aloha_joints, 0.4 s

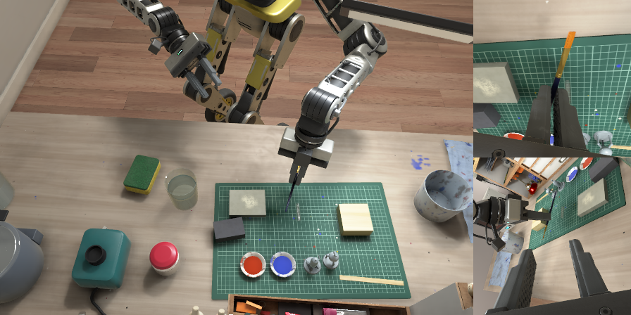R joints 72 3 -85 85 -116 22 -126, 445 252 185, 21 92 -34, 63 -40 -67, 36. L joints 23 63 -8 82 59 -86 17, 463 535 77, 28 7 -96, -36 93 -4, 5. Torso joints 331. Camera 892 708 832, -42 -35 -83, -64 77 0
[0.402, 1.095, -0.139, 1.430, 1.037, -1.496, 0.303, 0.05, 1.249, 0.058, -1.480, 1.478, -2.031, 0.392, -2.205, 0.33, 0.331]

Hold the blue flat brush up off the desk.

[0.236, 1.148, -0.005, 1.553, 1.318, -1.382, -0.300, 0.04, 1.249, 0.058, -1.480, 1.478, -2.031, 0.393, -2.204, 0.33, 0.331]
